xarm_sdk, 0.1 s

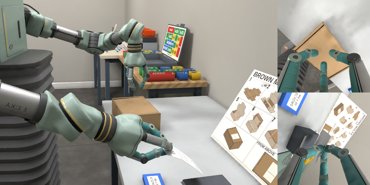R 574 -428 166, 85 29 -44, 44 8 89, 0, tips 0 -8 146, 5 3 145, -6 3 146. L 540 167 150, 5 0 -100, 100 5 5, 31, tips 0 24 147, 21 -12 146, -21 -12 147. Base. Camera 468 -1015 478, 7 95 -29, 100 -7 2
right.set_servo_cartesian([574.5, -427.9, 165.7, 116.3, -3.7, 107.3])
right.set_gripper_position(0)
right.move_thumb(0.0, -8.3, 145.9)
right.move_index(5.2, 3.0, 145.5)
right.move_middle(-5.6, 3.5, 146.0)
left.set_servo_cartesian([539.8, 167.1, 149.5, 176.9, 0.3, 92.9])
left.set_gripper_position(188)
left.move_thumb(0.0, 23.7, 146.8)
left.move_index(20.6, -11.9, 146.4)
left.move_middle(-20.7, -11.8, 146.6)
base.move(0.0, 0.0, 0.0)

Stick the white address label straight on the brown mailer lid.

right.set_servo_cartesian([572.5, -361.8, 166.4, 119.5, -4.3, 107.6])
right.set_gripper_position(4)
right.move_thumb(0.0, 3.4, 139.2)
right.move_index(-8.9, -4.9, 135.5)
right.move_middle(9.5, -5.3, 135.8)
left.set_servo_cartesian([548.1, 214.9, 142.2, 180.0, -0.3, 101.4])
left.set_gripper_position(190)
left.move_thumb(0.0, 23.9, 146.9)
left.move_index(20.4, -11.9, 146.4)
left.move_middle(-21.0, -11.9, 146.7)
